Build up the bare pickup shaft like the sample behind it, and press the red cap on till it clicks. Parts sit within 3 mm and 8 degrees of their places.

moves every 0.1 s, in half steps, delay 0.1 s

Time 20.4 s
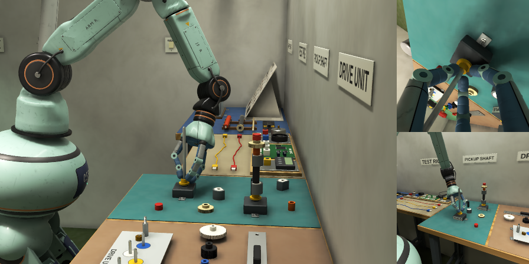C512 R494594559470586459595525482015t500486646i512514648m488508646e467466586

R496500499t500496499i493491494
R499500502t500496499m496502500
R499498502t500497500i496488494
R497496500t500496501i501493496m496502500
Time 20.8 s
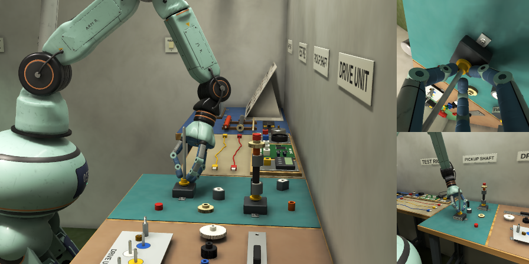C512 R494594559470586459595525482019t500482645i511513646m484509646e467466586

R497480500t500496501i503494496
R499462502i505498499
R499448502501500498500i508505503
R500438500505500497500i507506504
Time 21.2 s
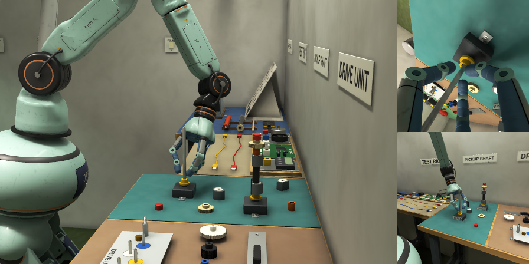C512 R494589559469586459595525482024t500478646i514505642m480511646e463462586

R498428496517500488500
R493420492529500480500i502503502
R490412490537500473500
R492408491538500472500
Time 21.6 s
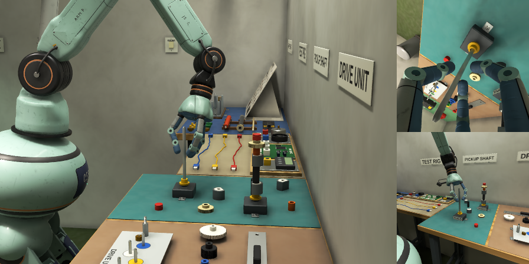C512 R494575559477593470597519485029t500478646i520511646m480511646e451451583

R493406492538500472500
R497416495534506474500t500493500i505503500m495503500
R516462513519528482500t500491500i507504500m493504500
R534514531507554495500
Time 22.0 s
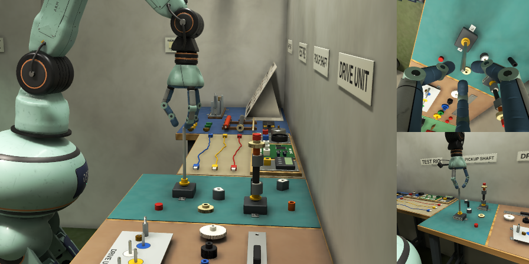C512 R494554558500600499599500483035t500474646i522513647m478513646e429439581

R546546532502568501500
R548556521500572500500
R540558502501572498500
R535560485501572498500
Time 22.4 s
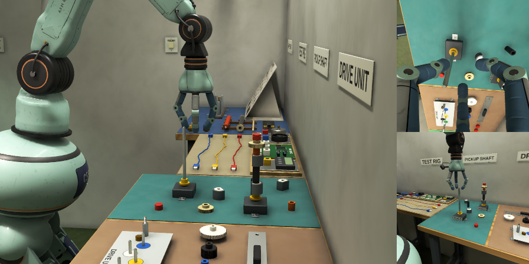C512 R502563564499600500582500443046t500469646i527515647m473515646e438443580

R533562472498572499500
R531562468498572499500
R528560466500572497500
R526560465500572497500
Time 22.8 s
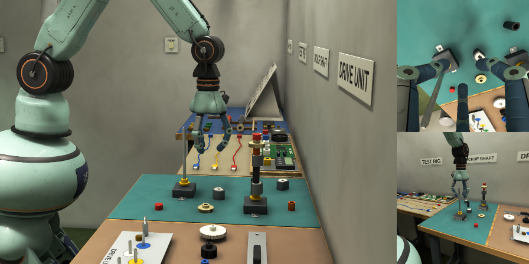C512 R509576559499600500540500409046t500469646i527516647m473515646e450451576

R526560465501572498500
R524560468500568500500
R517550475498544499500
R510538488498518499500
